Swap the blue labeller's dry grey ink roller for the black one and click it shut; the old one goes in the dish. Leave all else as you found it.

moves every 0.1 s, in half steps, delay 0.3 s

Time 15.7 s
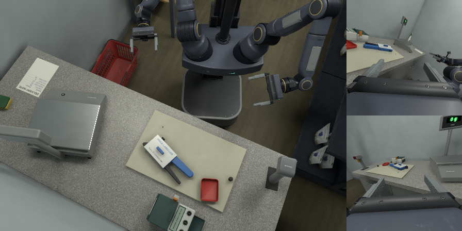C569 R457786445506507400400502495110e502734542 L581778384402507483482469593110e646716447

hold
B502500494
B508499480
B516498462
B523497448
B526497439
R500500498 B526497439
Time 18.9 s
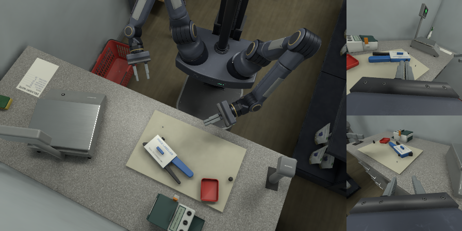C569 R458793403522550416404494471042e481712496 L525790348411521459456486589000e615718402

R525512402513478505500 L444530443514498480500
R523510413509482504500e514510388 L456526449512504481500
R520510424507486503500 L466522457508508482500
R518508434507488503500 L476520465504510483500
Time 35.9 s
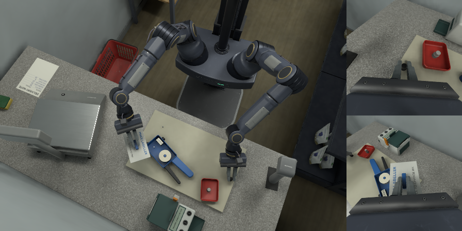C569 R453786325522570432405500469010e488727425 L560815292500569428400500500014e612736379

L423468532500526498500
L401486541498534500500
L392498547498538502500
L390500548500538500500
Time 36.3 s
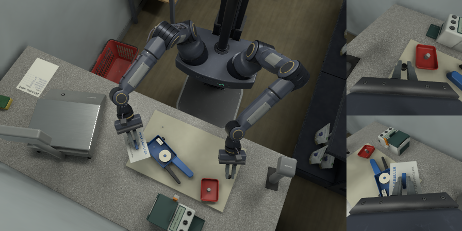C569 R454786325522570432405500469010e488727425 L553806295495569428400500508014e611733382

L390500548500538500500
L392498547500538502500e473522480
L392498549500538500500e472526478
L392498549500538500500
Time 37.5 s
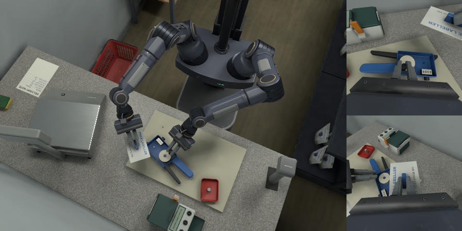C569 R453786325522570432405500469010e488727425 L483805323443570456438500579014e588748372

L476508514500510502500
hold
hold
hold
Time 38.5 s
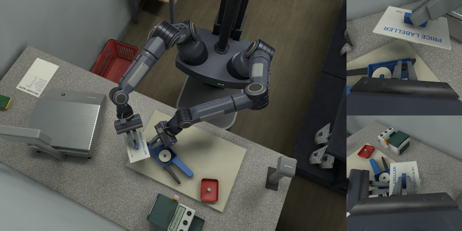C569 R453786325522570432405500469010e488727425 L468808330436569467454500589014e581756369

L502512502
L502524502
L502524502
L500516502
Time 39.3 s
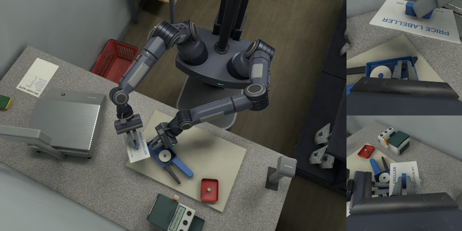C569 R453786325522569432405500469010e488727425 L469812330435569467454500589014e581757369

hold
L503498503
L503492505
L501490506
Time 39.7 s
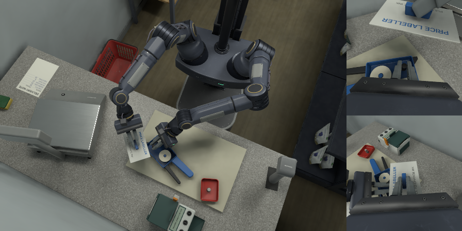C569 R453786325522570432405500469010e488727425 L469812330435568466454500589014e581757369

hold
hold
hold
L502502500
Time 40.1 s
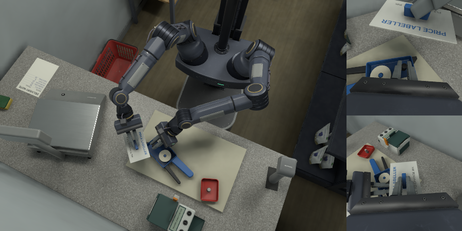C569 R453786325522570432405500469010e488727425 L469811330436569467454500589014e581756369

L502506500
L502508500
L502508502
L502506502
hold
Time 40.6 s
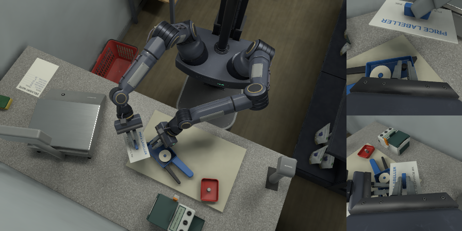C569 R453786325522570432405500469010e488727425 L469812330436569467454500589014e581757369

hold
hold
L502504502
L502510502
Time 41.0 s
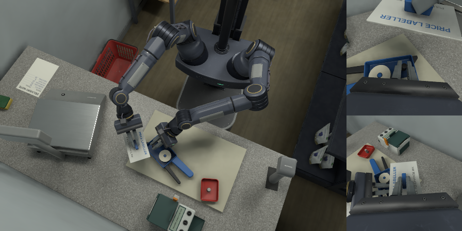C569 R453786325522570432405500469010e488727425 L468813330436569467454500589014e581757369

L502514502
L502512502500500500510
hold
hold
hold
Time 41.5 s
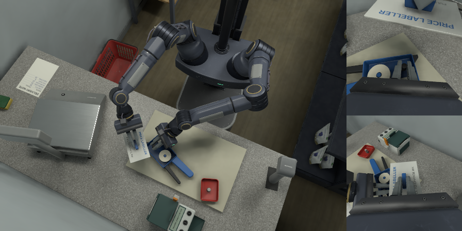C569 R453786325522570432405500469010e488727425 L468815330436569467454500589014e581758369

hold
L502498502
hold
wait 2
L500478502
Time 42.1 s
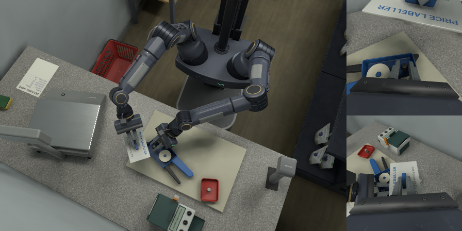C569 R453786325522570432405500469010e488727425 L469816330436569467454500589024e581758369

L504458501500500500540
L524448490500496500540
R503500503 L549450479500490500540
R508508508500494500500 L565452471500488500540
R514516517500488500500 L574454467500488500540
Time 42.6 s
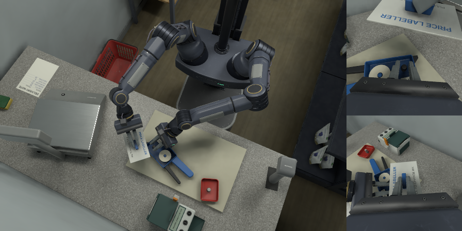C569 R453786325522570432405500469010e488727425 L469811330436569467454500589024e583755369

R520528526500480500500 L577458462500486500540
R528536533498474500500 L579460461500486500529
R531544536500470500500 L580462463500486500500
R534546540500470500500 L580462463500486500500
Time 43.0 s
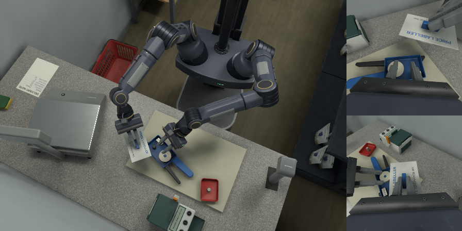C569 R455789327527570433407500464010e486726426 L483801323439569461446500584048e594748371

R534544540500470500500 L578462464500486500500
R529540537500472500500e490512492 L573466467500486500500
R521530528500478500500 L556474475500490500500
R515522521500484500500 L543480480500492500500
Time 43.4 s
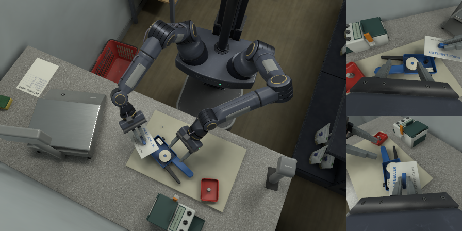C569 R461799335540569440417500445010e482727427 L500793315444569455437500578070e606743374

R509510512 L524486490
R503502505500496500500
hold
hold
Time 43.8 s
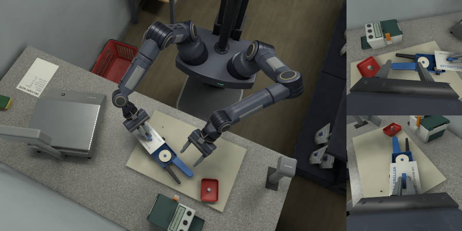C569 R465805340548569446426500433010e481728426 L511788309447569451432500573070e612741376

hold
hold
L500500502
L498500502
hold
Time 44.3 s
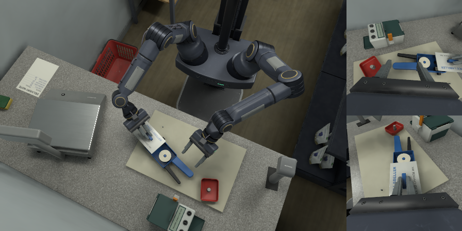C569 R465805340549569447427500432010e481729426 L512787309447569451432500573070e612741376

hold
hold
R517500486
R533502466500502502500
R549502446
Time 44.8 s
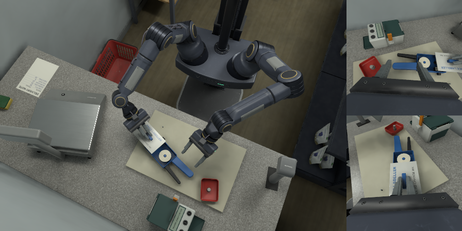C569 R465805340549569447426500432010e481729426 L511788309447569451432500573070e611741376

R556502438
R550508448500502500500
R534512468
R515514486
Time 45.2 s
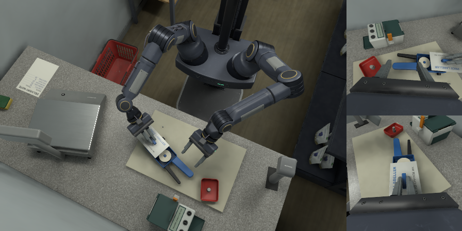C569 R473806331548570447426500433010e486732420 L511788309447569451432500573070e611741376

R505516497
R500520502
R498520502
R499514504
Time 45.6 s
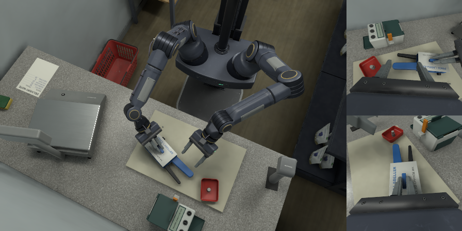C569 R479809325548570447425500433010e487734417 L511788309447569451432500573070e611741376

hold
hold
R501514504
R500520502e504512489
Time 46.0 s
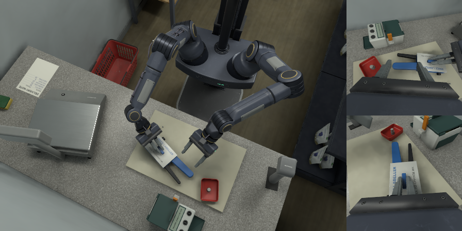C569 R479811325548569446425500433010e487735417 L511788309447569451432500573070e611741376

R500526502e503514487
R500532502e501514487
R501532504
R501530504502500502500
R500520502502500500500
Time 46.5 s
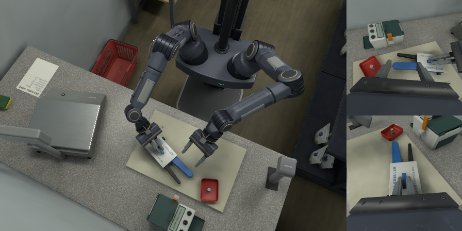C569 R479811325548569446425499433010e487735416 L511788310447569451432500573070e611741375

R500506502502500500500
R500494502500500498500
R502482502
R502480502
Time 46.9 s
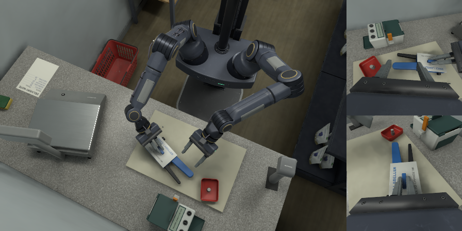C569 R479811325549568445426499433010e486735416 L511788309447569451432500573070e611741375

hold
hold
hold
R500500502
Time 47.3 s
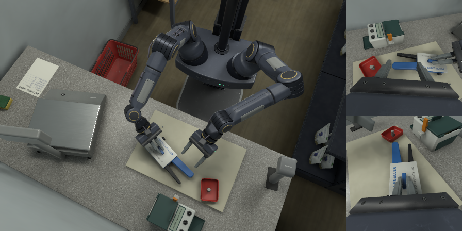C569 R479810325549568446426500433010e487734417 L511788309447569451432500573070e611741376

R501504504500500500500
R499508504502500502500
R498506502502500502536
R500504502
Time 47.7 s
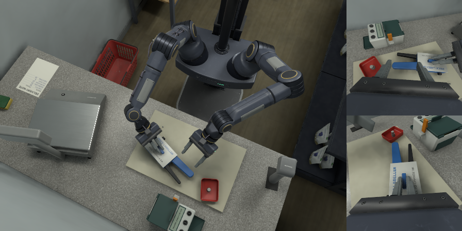C569 R479810325549568446426500433010e487734417 L511788309447569451432500573070e611741376

hold
hold
hold
hold
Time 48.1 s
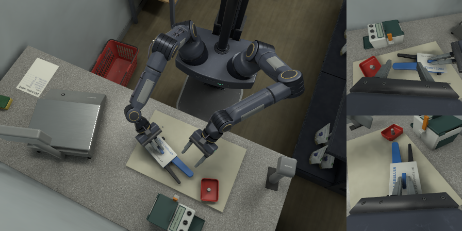C569 R479811325549569446426500433013e486735417 L511788309447569451432500573070e611741376

R500498502
hold
R500496502
R495478507
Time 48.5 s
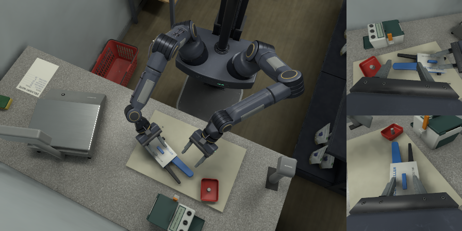C569 R479811325548569446426500433046e487735417 L511788309447569451432500573070e611741376

R491454514
R481430525
R473418535
R467412542e500466537
R465416545e498470535
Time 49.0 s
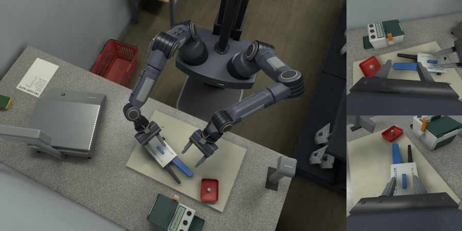C569 R477805327548569446426500433046e487731420 L511788309447569451432500573070e611741376

R471434535e494480528
R479452525e494488520
R491476514e498496509
Re498500502
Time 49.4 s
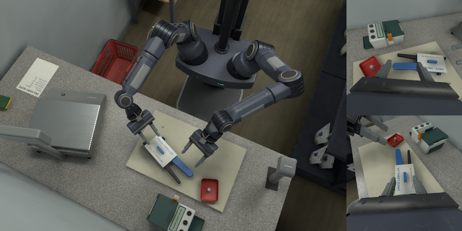C569 R470788335548569446425500433046e486724429 L511788309447569451432500573070e611741376

hold
hold
R500498502
hold
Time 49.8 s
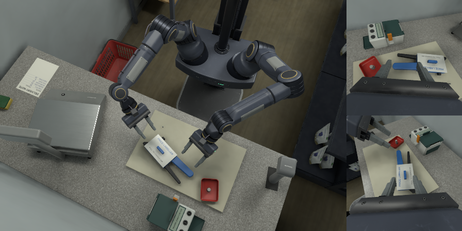C569 R468783337548569446425500433046e485723430 L511788309447569451432500573070e611741376

hold
hold
hold
hold
